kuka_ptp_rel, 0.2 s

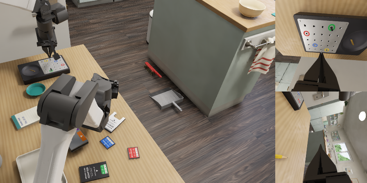R joints 36 38 121 -65 73 90, 450 101 92, 60 80 -6, 6 3 100, 0. L joints -7 9 110 54 111 66, 371 363 53, 7 36 -93, -97 25 3, 2. Camera 85 -563 736, 48 54 -69, 79 -60 9

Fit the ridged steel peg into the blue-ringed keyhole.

L: PTP_REL {A1 0.00, A2 0.00, A3 0.00, A4 -0.51, A5 0.67, A6 0.00}
L: GRIP(0.1)
